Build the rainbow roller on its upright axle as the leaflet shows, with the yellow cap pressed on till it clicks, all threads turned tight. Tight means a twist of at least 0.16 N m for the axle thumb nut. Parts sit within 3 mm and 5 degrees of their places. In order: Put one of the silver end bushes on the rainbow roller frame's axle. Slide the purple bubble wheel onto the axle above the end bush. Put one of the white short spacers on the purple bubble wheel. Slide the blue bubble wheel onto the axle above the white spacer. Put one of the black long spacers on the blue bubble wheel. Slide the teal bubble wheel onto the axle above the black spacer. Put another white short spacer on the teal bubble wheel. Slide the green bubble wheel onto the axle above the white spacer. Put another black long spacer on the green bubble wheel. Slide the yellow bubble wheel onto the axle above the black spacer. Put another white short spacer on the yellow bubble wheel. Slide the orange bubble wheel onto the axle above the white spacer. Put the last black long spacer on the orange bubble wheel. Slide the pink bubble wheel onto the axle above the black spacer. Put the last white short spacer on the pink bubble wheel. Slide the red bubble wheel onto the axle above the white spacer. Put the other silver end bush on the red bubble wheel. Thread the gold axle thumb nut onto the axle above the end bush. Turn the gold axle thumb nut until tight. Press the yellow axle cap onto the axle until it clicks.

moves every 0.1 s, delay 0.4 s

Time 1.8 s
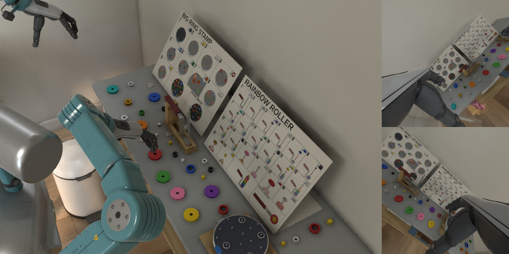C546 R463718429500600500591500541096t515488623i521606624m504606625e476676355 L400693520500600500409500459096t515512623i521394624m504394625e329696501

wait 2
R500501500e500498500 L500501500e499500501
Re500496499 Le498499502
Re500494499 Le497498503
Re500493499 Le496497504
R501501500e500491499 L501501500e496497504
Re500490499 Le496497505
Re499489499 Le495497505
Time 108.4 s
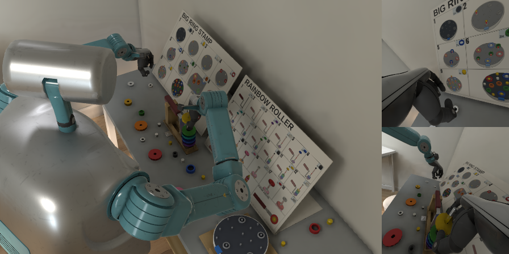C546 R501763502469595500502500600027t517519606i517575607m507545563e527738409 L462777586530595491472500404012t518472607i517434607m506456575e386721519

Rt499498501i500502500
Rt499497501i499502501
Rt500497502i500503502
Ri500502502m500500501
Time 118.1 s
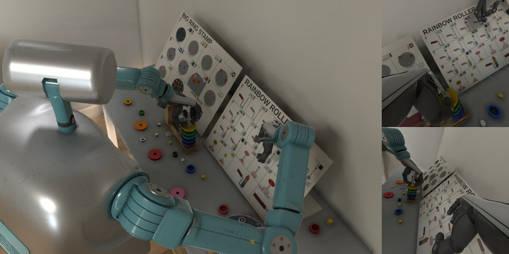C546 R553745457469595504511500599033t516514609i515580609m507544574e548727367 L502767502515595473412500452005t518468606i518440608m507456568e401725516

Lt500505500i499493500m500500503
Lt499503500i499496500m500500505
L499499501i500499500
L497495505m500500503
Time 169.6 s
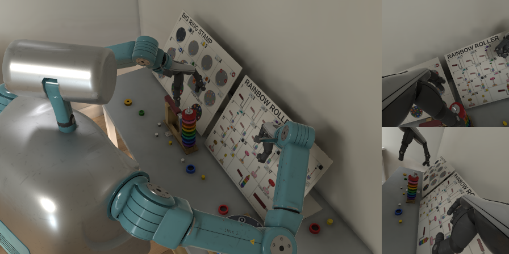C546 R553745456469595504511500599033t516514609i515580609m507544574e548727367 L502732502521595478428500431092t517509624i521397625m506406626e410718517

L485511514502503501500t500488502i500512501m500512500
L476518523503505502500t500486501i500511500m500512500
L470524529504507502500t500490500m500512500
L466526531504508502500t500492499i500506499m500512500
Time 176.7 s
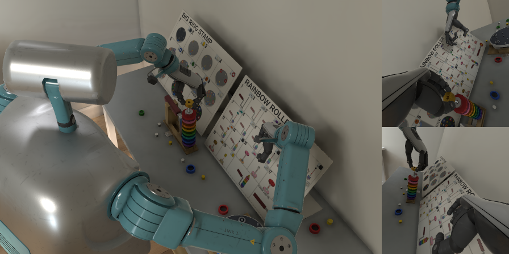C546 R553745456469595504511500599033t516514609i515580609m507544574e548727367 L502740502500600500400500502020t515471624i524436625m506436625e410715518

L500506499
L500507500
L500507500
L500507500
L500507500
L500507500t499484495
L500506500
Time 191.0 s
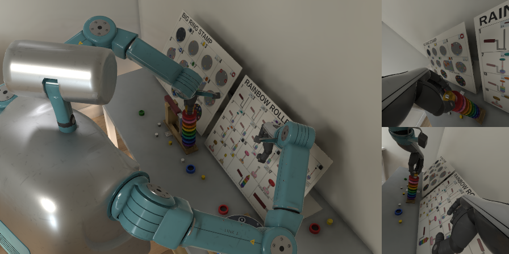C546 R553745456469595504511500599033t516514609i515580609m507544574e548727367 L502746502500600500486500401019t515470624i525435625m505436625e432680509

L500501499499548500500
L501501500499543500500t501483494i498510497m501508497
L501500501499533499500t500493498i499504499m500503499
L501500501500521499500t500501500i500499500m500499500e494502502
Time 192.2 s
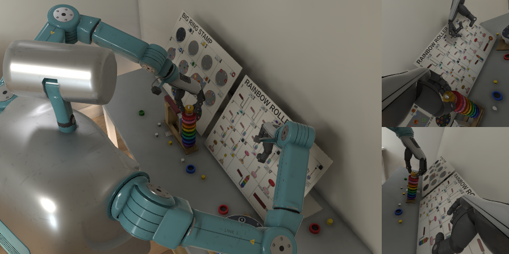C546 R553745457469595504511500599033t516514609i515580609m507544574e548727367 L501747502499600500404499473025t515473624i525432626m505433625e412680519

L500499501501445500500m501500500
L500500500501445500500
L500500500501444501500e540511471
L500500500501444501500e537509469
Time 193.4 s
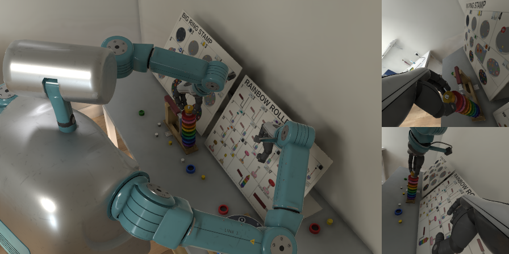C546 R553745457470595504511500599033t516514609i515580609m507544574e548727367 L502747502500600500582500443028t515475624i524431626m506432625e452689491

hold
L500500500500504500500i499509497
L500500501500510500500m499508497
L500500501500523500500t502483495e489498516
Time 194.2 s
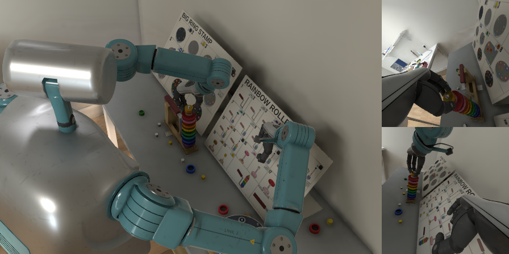C546 R553745456469595504511500599033t516514609i515580609m507544574e548727367 L502747502500600500586500449020t515471624i524435625m506436625e453689489

L499500500499554501500
L500500500499554500500
L500500500499554500500
L500500499500554500500
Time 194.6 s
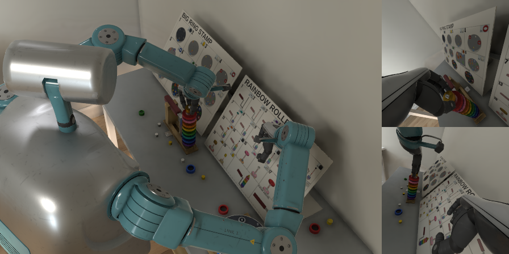C546 R553745457469595504511500599033t516514609i515580609m507544574e548727367 L502747503500600500534500406020t516471624i524435625m506437625e443683501

L500500499500554500500e459500519
L500500500499552500500
L500500500499548500500
L501500500499543500500t500483495i499510498m500507498
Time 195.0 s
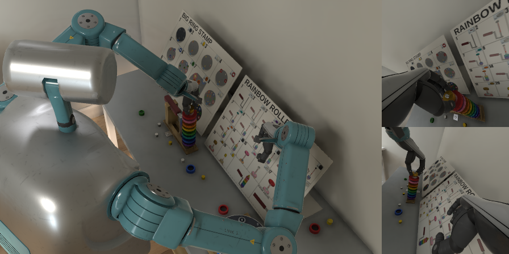C546 R553745457469595504511500599033t516514609i515580609m507544574e548727367 L502747503499600500446500416019t516470624i524435625m506437625e422680515

L501500500499532499500t500494498i500503499m500502499e491503503
L501500500500519499500t500501500i500499500m500499500
L501500500500504500500t500501500i500499500m500499500
L500500500500489500500t500501500i500498500m500498500
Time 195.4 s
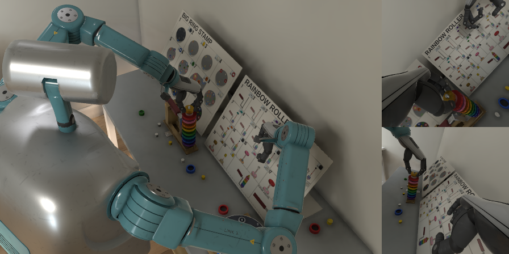C546 R553745457469595504511500599033t516514609i515580609m507544574e548727367 L501747502499600500405499468019t516470624i524435625m506437625e412681519

L500501499500473501500t500501500i500497500m500497500
L500500499500460500500t501502500m500497500
L501500500500452500500
L501500501501448500500t500502500
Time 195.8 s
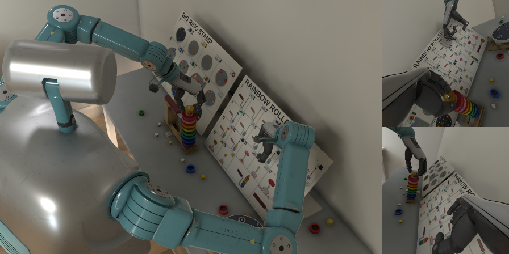C546 R553745457469595504511500599033t516514609i515580609m507544574e548727367 L502747503500600500400500497023t516473624i524434625m506435625e409682520

L500500501501446500500m500499500
L500499500501445500500e543500478
L500500500501445501500
L500500500501445501500t499500500
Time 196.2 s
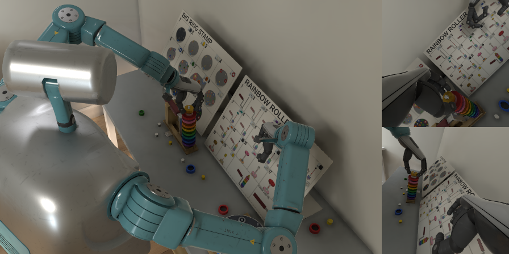C546 R553745456469595504511500599033t516514609i515580609m507544574e548727367 L502747502499600499421499439028t516475624i524431625m506432625e419681517

L500501500501445501500e538512472
L500500500501445501500
L500499499501445501500
L499500499500446501500i499501500e528514469
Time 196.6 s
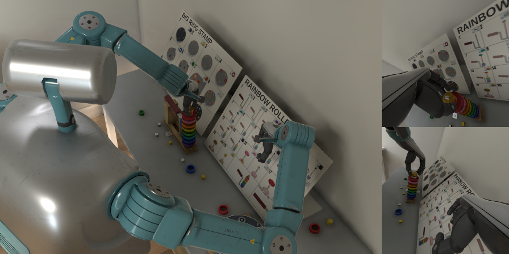C546 R553745456470595504511500599033t516514609i515580609m507544574e548727367 L502747503500600499490499400029t516476624i524431625m506431625e436683507

L499501499500456500500t500495500i499505500m500504500e523504472
L500500500501471500500
L500499500501485500500t500495500i500505500m500504500e508499488
Lt500499500i500501500m501500500
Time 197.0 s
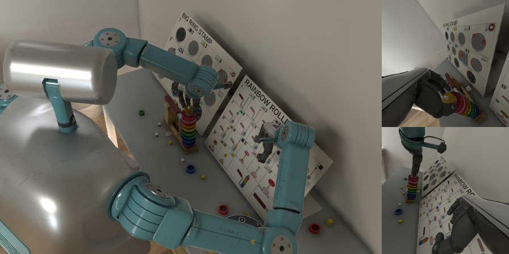C546 R553745456469595504511500599033t516514609i515580609m507544574e548727367 L502746503500600500559500419030t515476624i524431625m506431625e447688497

Lt501491498i500505499m500504499
Lt502482495i499508497m500508497
Lt502477492i498512496m499511495
L500500501500504500500
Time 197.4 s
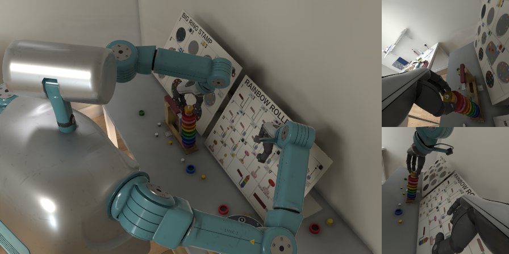C546 R553745456469595504511500599033t516514609i515580609m507544574e548727367 L502747502500600500590500456023t515473625i524435626m506434625e454689488

L500500501500511500500t502478492i498512496m499512495
L499500500500525500500e487501519
L499500500500542500500m500511496
L501500501500551500500e474484528
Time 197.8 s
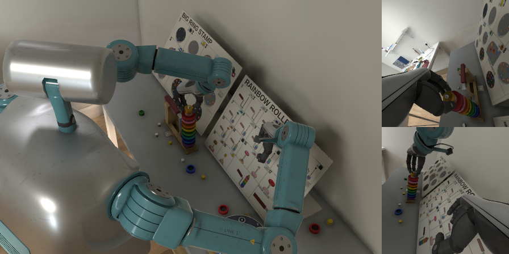C546 R553745456469595504511500599033t516514609i515580609m507544574e548727367 L502747502500600500589500454020t515470624i524436625m506435625e454689488

L500500501500554500500
L499500500499554500500
L499500501499554500500
L500500501499554500500
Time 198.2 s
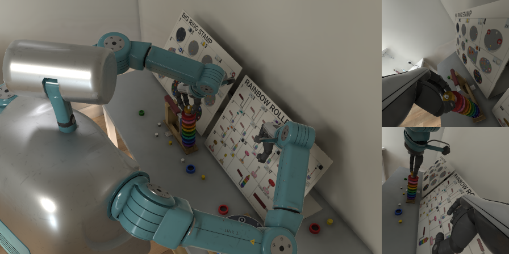C546 R553745457469595504511500599033t516514609i515580609m507544574e548727367 L502747502500600500559500420019t516470624i524436625m506435625e449688495

L500500501500554500500e460494524
L500500500500555500500
L500500500499555500500
L500500500499551500500e463503515
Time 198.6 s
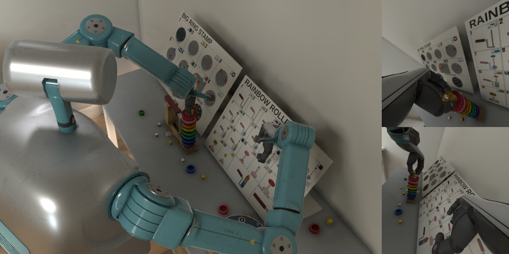C546 R553745456469595504511500599033t516514609i515580609m507544574e548727367 L502747502500600500472500404019t516470624i524436625m506436625e431681510

L500501500499547500500
L501500501499542500500t500484495i499508498m500508497
L501500501499531499500t500495499i500502499m500502499e491503503
L501500501499518499500t500501500i500499500m500499500
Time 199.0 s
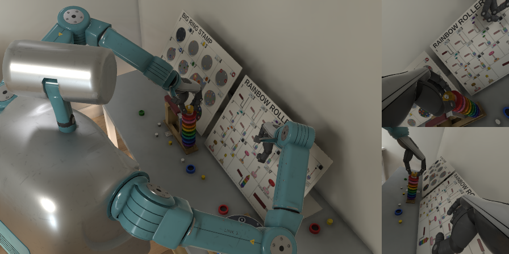C546 R553745457469595504511500599033t516514609i515580609m507544574e548727367 L501747502499600501412500453019t516470624i524436625m506435625e414681519

L501500500500502499500t500501500i500498500m500498500
L500500500500487500500t500501500i500498500m500498500
L500501500500471501500t500502500i500497500m500498500
L500500500500460501500m500498500
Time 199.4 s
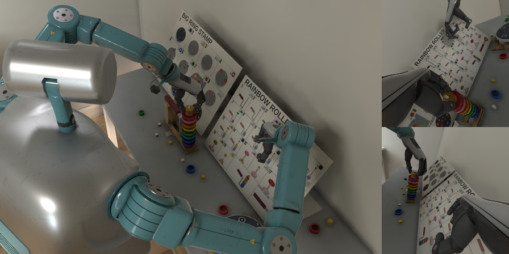C546 R553745457469595504511500599033t516514609i515580609m507544574e548727367 L502747503500600500400500498022t516472624i524435625m506435625e409682520

L500500500501452500500
L501500500501448500500t500501500
L501500500501446500500
L500500501501445500500e543501478
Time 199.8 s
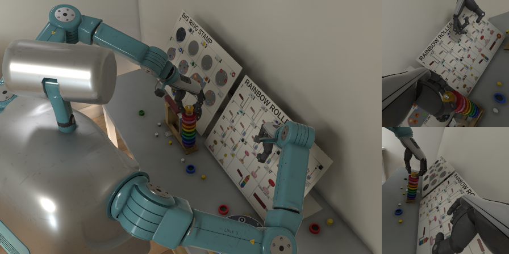C546 R553745456469595504511500599033t516514609i515580609m507544574e548727367 L501747502499600499408499462027t516474624i524432625m506432625e413681519

L500500500501445500500
L500499500501445501500
L499500499500445501500e538512472
L499501499500445501500
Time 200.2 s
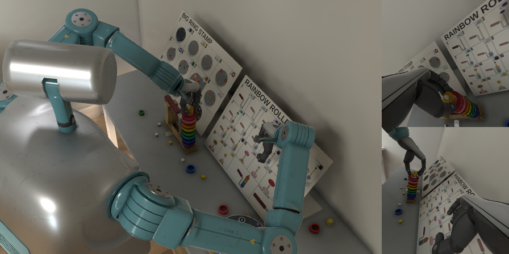C546 R553745456469595504511500599033t516514609i515580609m507544574e548727367 L502747503500600499453499412028t516475624i524432625m506431625e424681515

L500500499501445501500i500499500
L500500499500446501500t500499500i499500500e529513468
L500500499500458501500t499495500i500504500m501504500e522503471
L500500500501473500500e514498480
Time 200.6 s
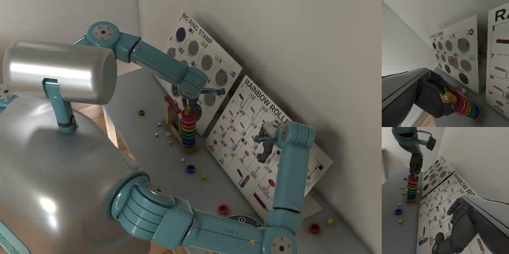C546 R553745456470595504511500599033t516514609i515580609m507544574e548727367 L502747503501600500543499410028t516475624i524432625m506431625e444686500

L500500501501487500500i500504500m500504500
L500500501500496500500t500499500i499500500m500501500
L500500500t502490497i499504499m499505498
Lt503481494i499508498m500508497
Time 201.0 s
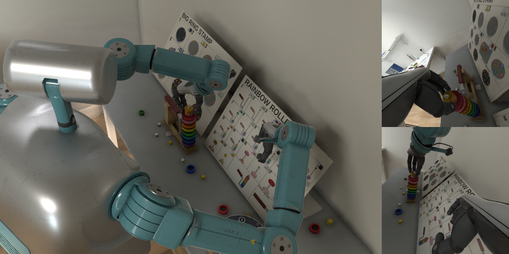C546 R553745456470595504511500599033t516514609i515580609m507544574e548727367 L502747502500600500588500452024t515472624i524434625m507433625e453689489

Lt504477492i499511497m499511496
L500500500500505500500m500511496
L500500500500512500500t503478493i498511497m499512496
L499500501500526500500e486499519
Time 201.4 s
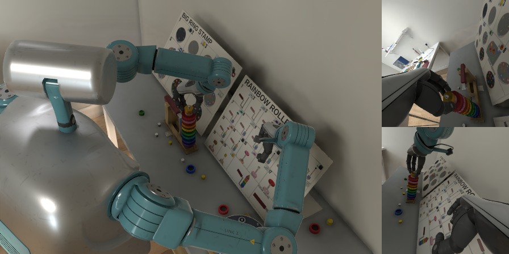C546 R553745457469595504511500599033t516514609i515580609m507544574e548727367 L502747502500600500590500456022t515471624i524434625m506434625e454689488

L500500501500542500500m500511496
L501500501500552499500
L500500501500554500500e470479528
L499500500499554500500
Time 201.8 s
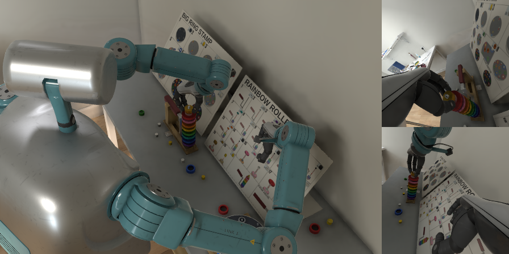C546 R553745456469595504511500599033t516514609i515580609m507544574e548727367 L502747502499600500579501438020t516470624i524435625m505435625e451688492

L499500500499554500500
L500500500499554500500t500478492
L500501500499554500500
L500501500499555500500e456498523
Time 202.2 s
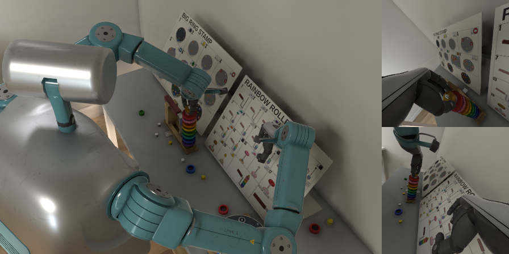C546 R553745456469595504511500599033t516514609i515580609m507544574e548727367 L502747503500600500511500401020t517470624i524435625m506435625e439682504

L500501500499555500500
L500500500500551500500
L500501499499546500500
L500501500499541500500t499485496i499507498m500507498e484502505
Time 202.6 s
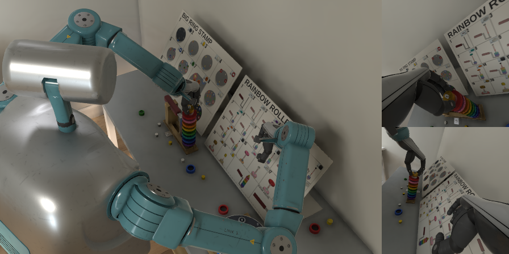C546 R553745457469595504511500599033t516514609i515580609m507544574e548727367 L502747503499600500434500424020t516470624i524435625m506435625e422680515

L501500501500530499500t500496499i500502499m500502499
L501500501500516499500t500501500i500499500m500499500
L501500500499501500500t500501500i500498500m500498500
L500501499500486500500t500501500i500498500m500498500
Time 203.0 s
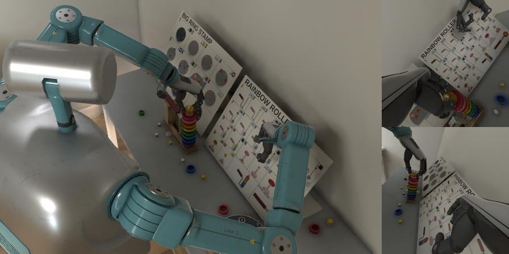C546 R553745457469595504511500599033t516514609i515580609m507544574e548727367 L501747502499600500401499485020t516470624i524435625m506435625e410681520

L500501499500470501500t500502500i500497500m500498500
L500500500500458500500i500497500m500497500
L501499501501451500500t500502500m500498500
L501499500501448500500m500499500
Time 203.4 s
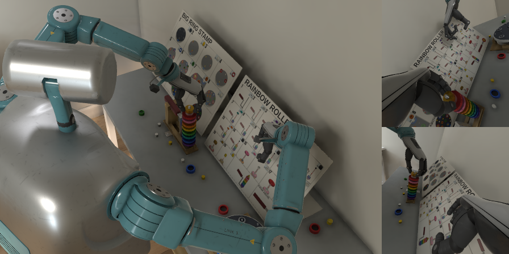C546 R553745457469595504511500599033t516514609i515580609m507544574e548727367 L502747503500600500401500489025t516473624i524434625m506433625e410681520

L501500500501446500500
L500500501501445500500e543503478
L499500500501445501500
L500500500501445501500e541507472
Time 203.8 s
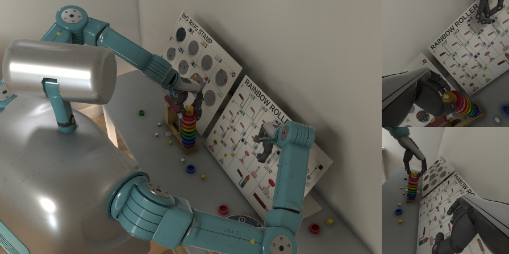C546 R553745457469595504511500599033t516514609i515580609m507544574e548727367 L502747502500600499423499436029t516475624i524431625m506430625e416681518

L500500499501445501500
L500500499500445501500t499500500
L500500499500445501500
L499500500501447501500t499498500i500502500m500502500e528511468
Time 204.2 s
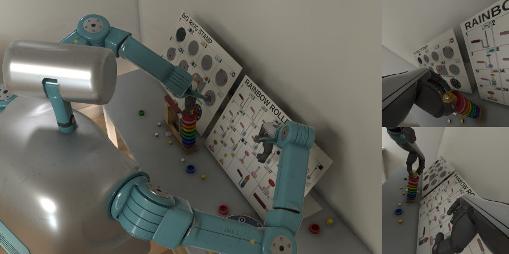C546 R553745456470595504511500599033t516514609i515580609m507544574e548727367 L502747503501600500505499400030t516475624i524431625m506430625e437683506

L499500499501459500500t500495500i500505500m500505500e522500473
L500500500501475500500t500495500m500505500
L500500501500488500500t500495500i500505500m500505500
Lt500498499i499502499m500501499e503498496
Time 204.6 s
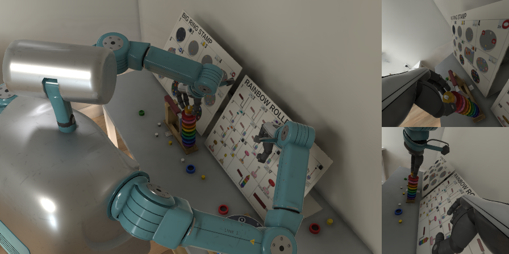C546 R553745457470595504511500599033t516514609i515580609m507544574e548727367 L502747503500600500576500435029t515475625i524431625m506431625e451690493

Lt502489497i499505499m500505498
Lt503480493i498509497m500509496
Lt503476492i498511497m499511496
L500500500500505500500
